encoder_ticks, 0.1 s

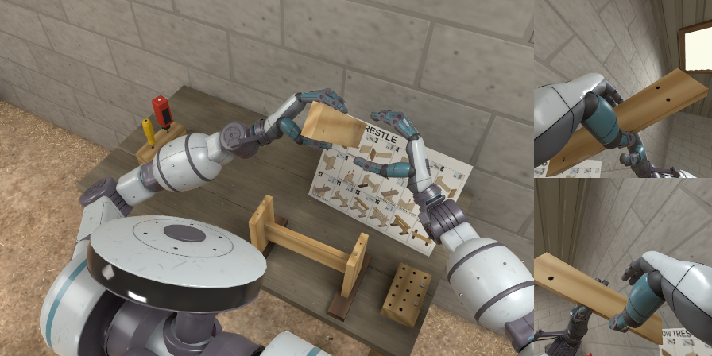R joints 106 63 -83 114 62 29 74, 693 -83 432, 1 100 0, 71 0 71, 90, tips 22 3 153, 30 113 155, 6 113 155. L joints 75 46 -39 122 140 -4 -15, 654 1 474, -1 -100 1, -71 0 -71, 65, tips 21 -14 153, 29 -99 154, 5 -99 154. Torso joints 408. Base. Camera -73 -300 1222, 53 36 -77, 51 -86 -4
3251,2770,1109,3351,2752,2378,2890,90,22,3,153,30,113,155,6,113,155,2901,2572,1603,3434,3637,1999,1878,65,21,-14,153,29,-99,154,5,-99,154,408,0,0,2048

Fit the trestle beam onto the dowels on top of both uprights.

3244,2761,1118,3354,2763,2370,2874,90,22,3,153,30,113,155,6,113,155,2900,2571,1605,3434,3637,1998,1877,50,26,-69,137,29,-63,145,7,-79,149,408,0,0,2048
